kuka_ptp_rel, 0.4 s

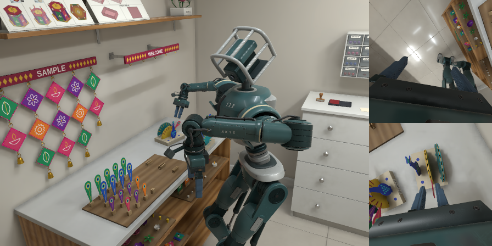R joints 104 109 -112 62 -61 78 -87, 241 -695 909, 37 29 -88, 59 -81 -1, 24. L joints -7 109 17 111 111 -91 25, 362 408 1080, 0 0 -100, 0 -100 0, 110. Torso joints 397. Base. Camera 534 1223 1632, -16 -91 -37, -98 19 -3

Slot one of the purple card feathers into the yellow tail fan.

R: PTP_REL {A1 -6.57, A2 1.08, A3 10.59, A4 24.39, A5 -15.87, A6 0.78, A7 26.11}
L: PTP_REL {A1 -0.13, A2 -0.04, A3 -0.06, A4 0.08, A5 -0.12, A6 0.17, A7 0.05}
SET_torso({t1 1.3})
